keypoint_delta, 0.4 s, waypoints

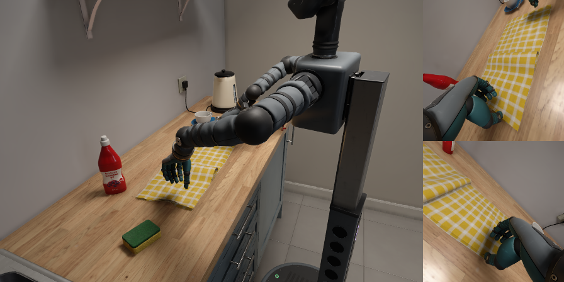R 56 570 1177, 1 100 -1, -96 1 28, 37, tips 15 21 124, 21 73 126, 4 73 126, -12 74 122, -28 76 109. L -122 560 811, 2 100 -9, 51 -8 -86, 36, tips 15 -21 124, 21 -72 125, 4 -73 126, -13 -73 121, -28 -75 109. Camera 639, -2 45 89, 100 4 0

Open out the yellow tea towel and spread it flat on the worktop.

R500500500496500501504500499t500500500i500499500m500500500r500500500l500500500 L525506478520504536480497497t500500500i500500500m500500500r500499500l500500500
